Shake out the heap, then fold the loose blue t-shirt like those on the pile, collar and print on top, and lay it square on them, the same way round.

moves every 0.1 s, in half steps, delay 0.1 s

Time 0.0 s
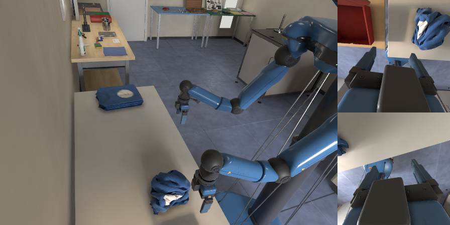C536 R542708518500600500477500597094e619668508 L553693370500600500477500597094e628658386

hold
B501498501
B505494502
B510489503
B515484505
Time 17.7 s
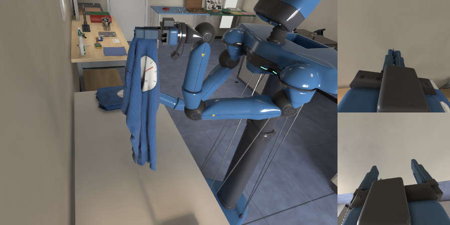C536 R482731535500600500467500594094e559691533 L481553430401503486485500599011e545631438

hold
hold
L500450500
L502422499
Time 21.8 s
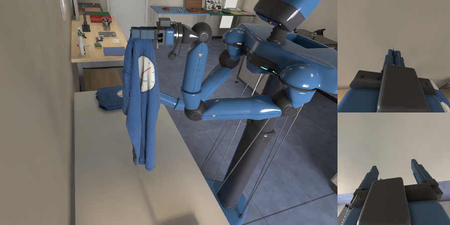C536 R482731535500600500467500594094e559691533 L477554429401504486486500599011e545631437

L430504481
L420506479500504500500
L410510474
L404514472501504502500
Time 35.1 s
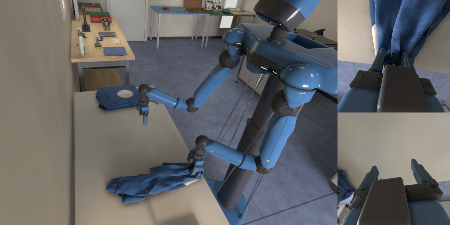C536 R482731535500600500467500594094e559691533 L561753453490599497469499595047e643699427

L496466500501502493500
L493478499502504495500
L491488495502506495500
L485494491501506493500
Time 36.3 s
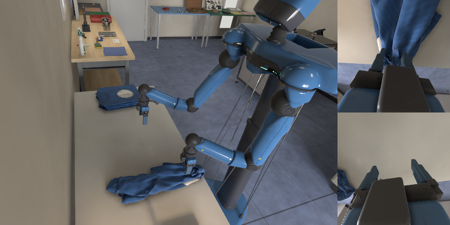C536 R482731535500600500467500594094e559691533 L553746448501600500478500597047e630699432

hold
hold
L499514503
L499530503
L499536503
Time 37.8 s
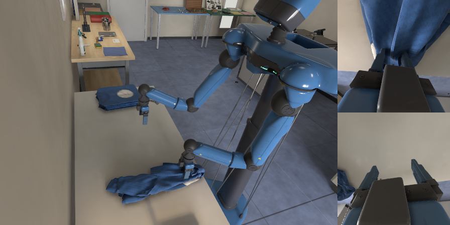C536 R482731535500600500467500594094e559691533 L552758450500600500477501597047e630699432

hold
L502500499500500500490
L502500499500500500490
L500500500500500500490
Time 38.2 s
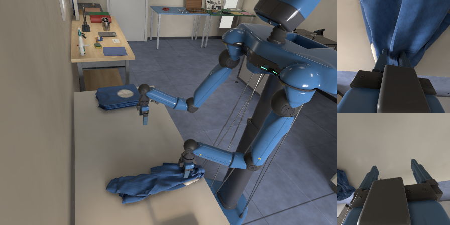C536 R482731535500600500467500594094e559691533 L552758450500600500477500597037e630699432

L500500500500500500490
L500498500500500500490
L500498500500500500490
L500500500500500500490
hold
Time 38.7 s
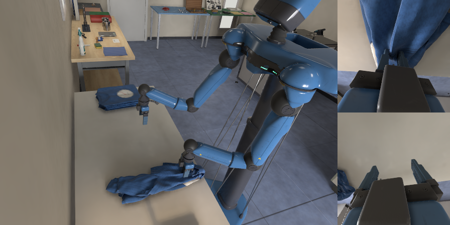C536 R482731535500600500467500594094e559691533 L552758450500600500477500597028e630699432

hold
L500500500500500500491
L500500500500500500491
L500500500500500500495
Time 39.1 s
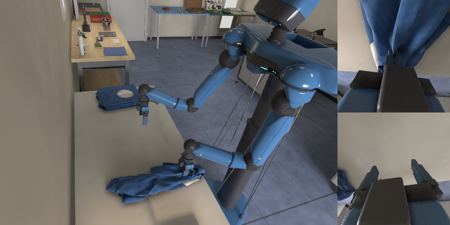C536 R482731535500600500467500594094e559691533 L552758450500600500477500597008e630699432

hold
hold
hold
hold
hold
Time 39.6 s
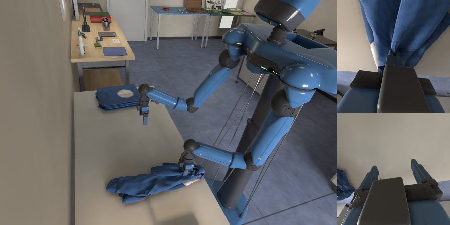C536 R482731535500600500467500594094e559691533 L552758450500600500477500597004e630699432

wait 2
L500488496500496500500
L499474492500492500500
L495460489500488500500
L495450487500484500500
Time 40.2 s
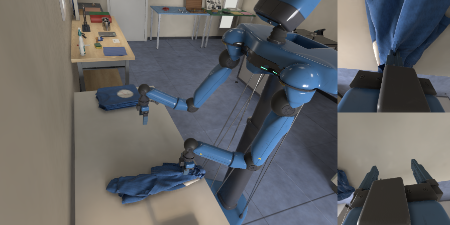C536 R482731535500600500467500594094e559691533 L552754448500600500473500596004e630699432

L496446480500478500500
L498446473500474500500
L501454465500470500500
L505462455500466500500
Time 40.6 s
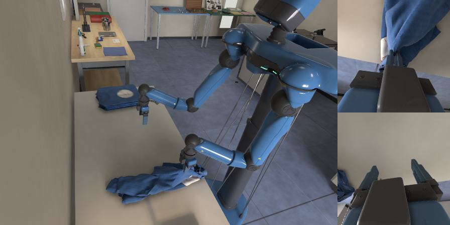C536 R482731535500600500467500594094e559691533 L551742443500600500456500590004e629699432

L509468447500464500500
L510470440498464501500
L513474436497464499500
L512476435499464498500
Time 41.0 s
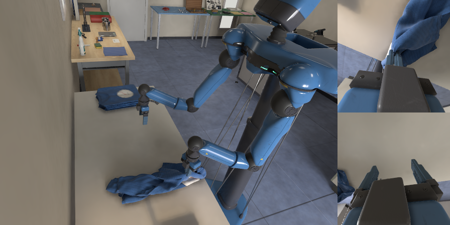C536 R482731535500600500467500594094e559691533 L553735431499600500433499575004e630699431

L513482432500464500500
L512488435499466503500
L508494460498478501500
L502498488
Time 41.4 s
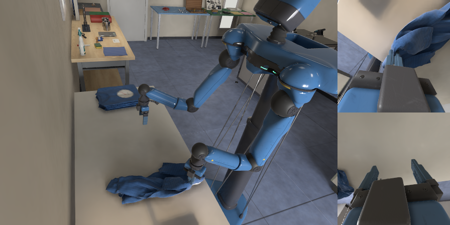C536 R482731535500600500467500594094e559691533 L555732417499600500416499555004e630699430

L500500500
hold
hold
hold
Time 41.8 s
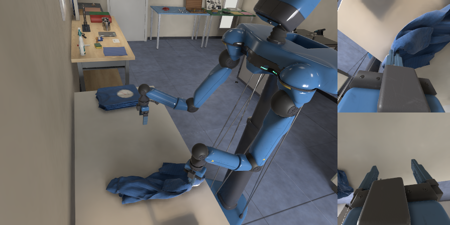C536 R482731535500600500467500594094e559691533 L555732417499600500416500554004e630699430

hold
hold
hold
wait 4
R508500493500500500460
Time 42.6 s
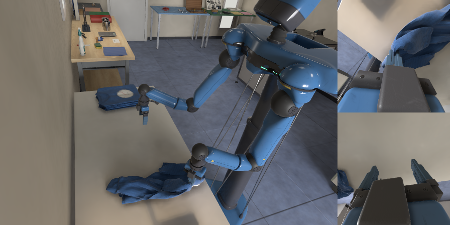C536 R482731535500600500467500594094e559691533 L555732416499600500416500554004e630699430

R517500484500500500460
R527500476500500500460
R535500469500502500464
R542500461
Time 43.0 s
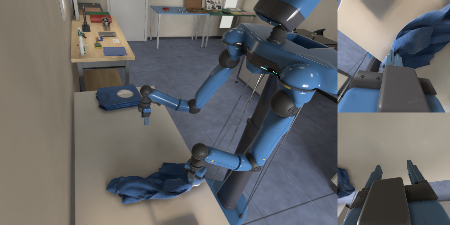C536 R486731531500600500467500594064e562692532 L555732417499600500416500554004e630699430

R550502454
R561504447500502500500
R566506440
R570508439499502498500
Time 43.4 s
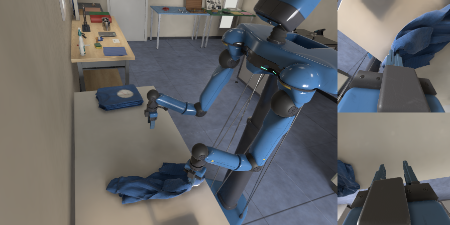C536 R498731520499600500468499595050e572696530 L555732416499600500416500554004e630699430

R570510439499502498500
R568510440
R567512442498502501500
R567514442
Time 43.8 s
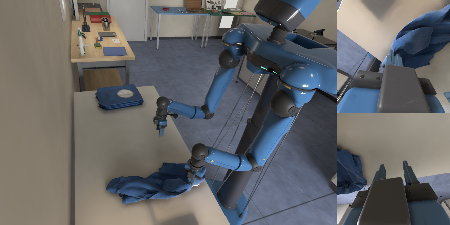C536 R513733506500600501470499595050e585698529 L555732416499600500416500554004e630699430

R567514442499502498500
R568514444499502498500
R568516444499502498500
R568516444499502498500
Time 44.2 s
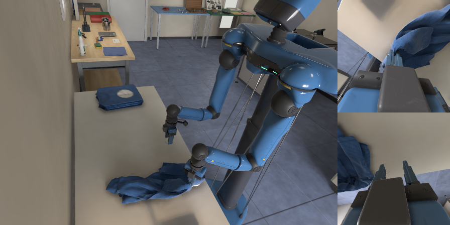C536 R528737494500600501471499596050e595699531 L555732416499600500416500554004e630699430

R566518445498502501500
R567524447498504501500
R565528448499506498500
R559532454499504498500
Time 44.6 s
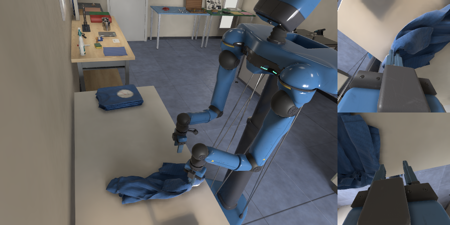C536 R543741482499600501474499596050e600699535 L555732416499600500416500554004e630699430

R551532460497504499500
R543528467
R534524473499502498500
R524518479
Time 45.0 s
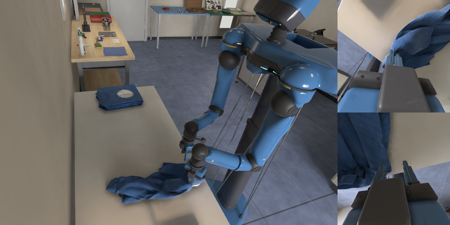C536 R554748473500600500476500597050e601699537 L555732416499600500416500554004e630699430

R518512486500502500500
R510506492
hold
hold
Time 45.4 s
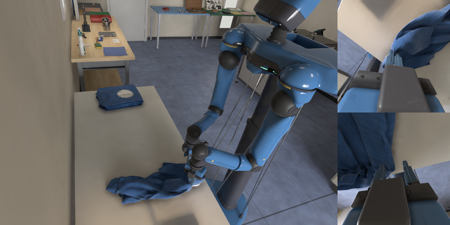C536 R557750471500600501477499597050e600699537 L555732416499600500416500554004e630699430

hold
R504514498
R506528500
R508534499497500499500
R507532497
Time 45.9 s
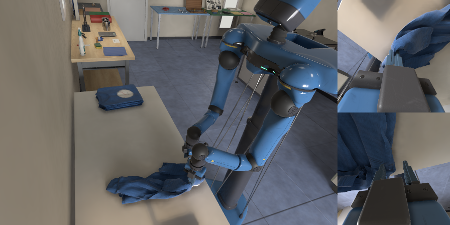C536 R557754471500600501477499597050e601699537 L555732416499600500416500554004e630699430

R507532497
R507530497
R504518498
hold
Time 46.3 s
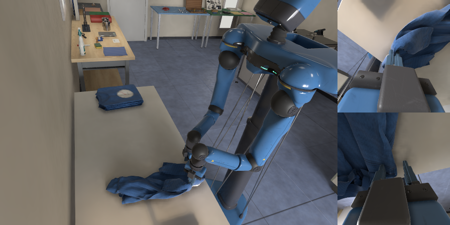C536 R559761470500600499477501597050e601699538 L555732416499600500416500554004e630699430

R501500502
hold
hold
R500500500500500500460
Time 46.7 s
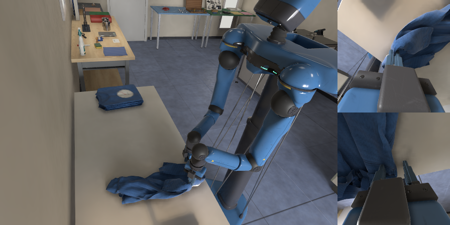C536 R559761470500600499477501597050e601699538 L555732416499600500416500554004e630699430

R500500500500500500460
R500500500500500500460
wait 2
R500500500500500500460
hold
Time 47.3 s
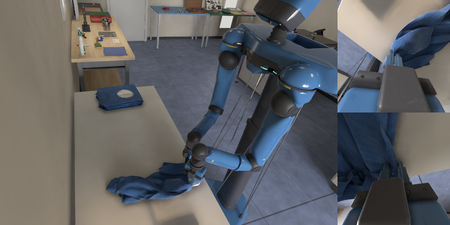C536 R559761470500600499477501597019e601699539 L555732416499600500416500554004e630699430

hold
hold
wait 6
R499496503501502502500 L500498500499498503500
R495490504501506502500 L499498498500496504500
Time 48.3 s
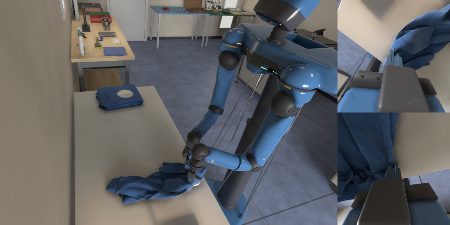C536 R559761470500600499478501597002e601699539 L555732416499600500416499554004e630699430

R491482506499510503500 L497498497500492504500
R490478506497512503500 L497496497499490507500
R487472510498514505500 L494494496497488510500
R483466511498518505500 L493492494497486510500
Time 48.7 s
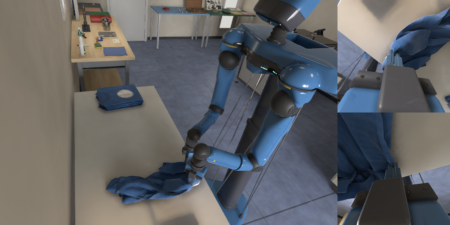C536 R557757471498600498485502599002e602699539 L555731416494600499413496549004e632699431

R477460512498522505500 L493490492498484512500
R471454514499526507500 L490486491497482514500
R469450513497526508500 L488484492497482514500
R467450514497526508500 L485482491497482514500
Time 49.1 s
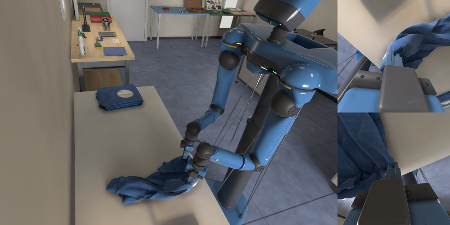C536 R552748474492600497503504600002e603699540 L552729414485599496408488538004e634699431

R467450514495526509500 L485480491497482514500
R464448513493526509500 L485480491498482516500
R461448511489528509500 L485478489500482517500
R461448510485528511500 L485476489502482516500
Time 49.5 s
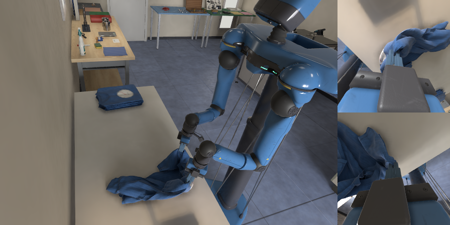C536 R544736477485599494522510597002e603699539 L549724412475596492406478525004e636699431

R459446510483528511500 L482472488503484518500
R456446509481528512500 L479468487503484518500
R453444511481528512500 L478466488503484518500
R451444511482528514500 L476462488501484519500
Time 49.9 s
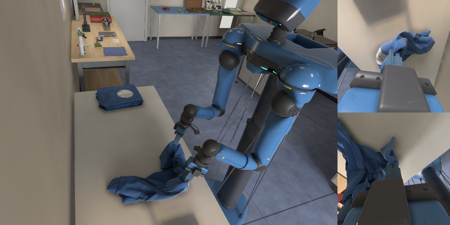C536 R534724479475596484541525588002e604699538 L545718409463593490407465512004e636699432

R450444510482528514500 L475458486501484519500
R447442509481528512500 L474456485503484518500
R445440509481528512500 L474454485503484518500
R444440510481528512500 L472452483503484518500
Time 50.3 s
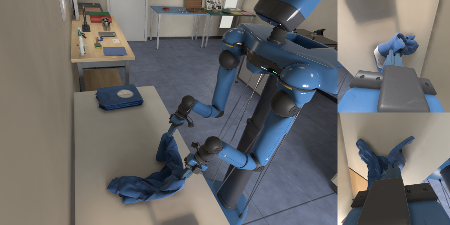C536 R523711482462590478555541572002e602699536 L539709406452587487412452500004e634699431

R442440511482528514500 L470450484502484516500
R439440510482528514500 L470446484502484516500
R437438510481528512500 L469442482503484518500
R437438510481528512500 L468442481503486518500
